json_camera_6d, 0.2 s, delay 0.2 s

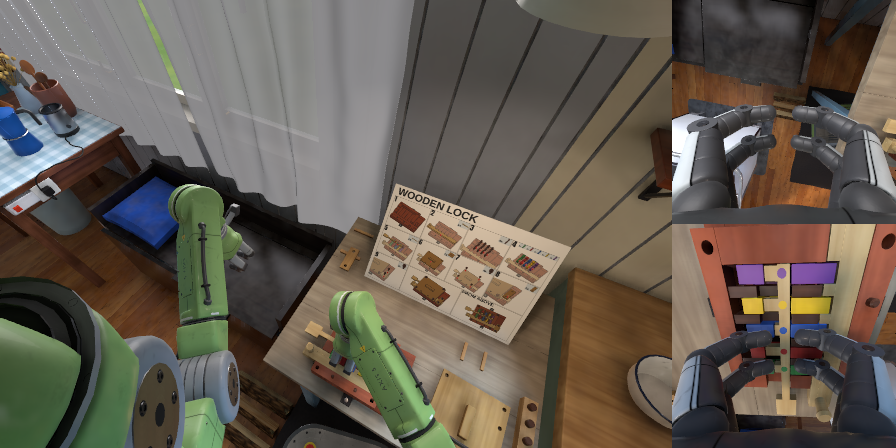R 39 316 778, 3 60 80, -48 71 -51, 22, tips 18 -19 130, 18 19 131, -18 19 131, -18 -19 131. L -267 90 791, -3 49 87, 93 33 -15, 15, tips 18 15 131, 18 -16 130, -18 -16 131, -18 16 131. Base. Camera 1656, 0 -63 -78
{"right": {"position": [0.039, 0.316, 0.778], "rotation": [0.879, 0.369, -0.302, -0.476, 0.713, -0.514], "gripper": 0.022, "thumb": [0.018, -0.019, 0.130], "index": [0.018, 0.019, 0.131], "middle": [-0.018, 0.019, 0.131], "ring": [-0.018, -0.019, 0.131]}, "left": {"position": [-0.267, 0.090, 0.791], "rotation": [0.359, -0.810, 0.464, 0.933, 0.329, -0.147], "gripper": 0.015, "thumb": [0.018, 0.015, 0.131], "index": [0.018, -0.016, 0.130], "middle": [-0.018, -0.016, 0.131], "ring": [-0.018, 0.016, 0.131]}, "base": [0.000, 0.000, 0.000]}

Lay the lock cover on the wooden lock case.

{"right": {"position": [0.038, 0.289, 0.745], "rotation": [0.879, 0.375, -0.295, -0.477, 0.694, -0.540], "gripper": 0.022, "thumb": [0.018, -0.019, 0.131], "index": [0.018, 0.019, 0.131], "middle": [-0.018, 0.019, 0.131], "ring": [-0.018, -0.019, 0.131]}, "left": {"position": [-0.267, 0.090, 0.791], "rotation": [0.359, -0.810, 0.464, 0.933, 0.329, -0.146], "gripper": 0.015, "thumb": [0.018, 0.015, 0.131], "index": [0.018, -0.016, 0.130], "middle": [-0.018, -0.016, 0.131], "ring": [-0.018, 0.016, 0.131]}, "base": [0.000, 0.000, 0.000]}
